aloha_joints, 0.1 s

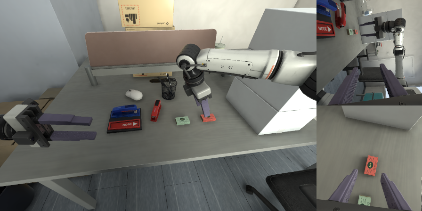R joints 99 26 -101 81 -99 101 136, 546 -236 74, 8 -41 -91, -99 -13 -2, 60. L joints 28 71 -35 103 -25 67 2, 398 175 158, 0 -99 -14, 0 -14 99, 56. Torso joints 223. Base. Head -5 41. Camera 154 -7 450, 75 -6 -66, -8 -100 0
[0.488, 1.247, -0.609, 1.802, -0.438, 1.169, 0.028, 0.43, 1.721, 0.453, -1.766, 1.420, -1.734, 1.766, 2.376, 0.47, 0.223, 0.000, 0.000, 0.000, -0.079, 0.722]

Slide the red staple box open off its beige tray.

[0.488, 1.247, -0.609, 1.801, -0.438, 1.170, 0.028, 0.43, 1.712, 0.453, -1.768, 1.359, -1.718, 1.785, 2.383, 0.47, 0.223, 0.000, 0.000, 0.000, -0.078, 0.722]
